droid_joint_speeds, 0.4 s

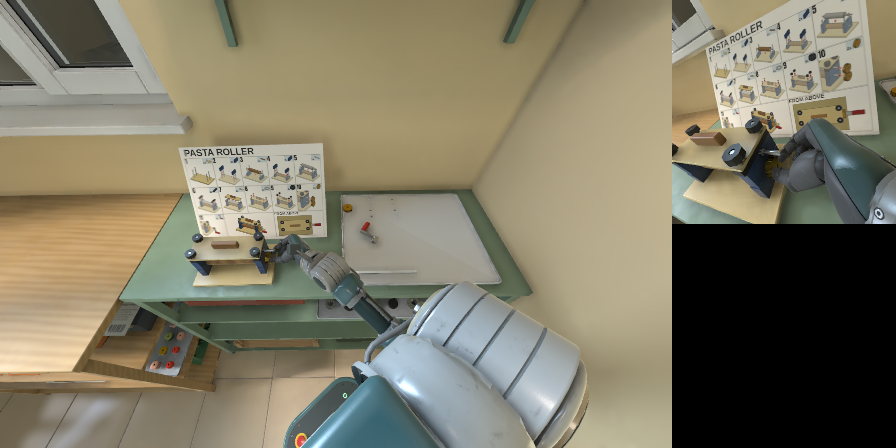R joints -13 14 -3 121 10 -42 71, 497 -136 55, 53 64 -55, 77 -63 1, 2, tips 15 32 125, 16 55 124, 6 44 74, -10 40 66, -21 39 60. Torso joints 722. Base. Head -39 50. Camera 103 -57 619, 50 -40 -77, -63 -78 -1

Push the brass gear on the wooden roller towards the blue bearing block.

[0.01, -0.01, -0.01, -0.01, -0.01, -0.01, 0.00, 1.00, 0.001, 0.006, -0.003, 0.000, 0.006, 0.001, 0.000, 0.000, 0.000, 0.000, 0.000, 0.000, 0.000, 0.000, 0.000, -0.001, 0.000, 0.000, 0.002, 0.00, 0.00]
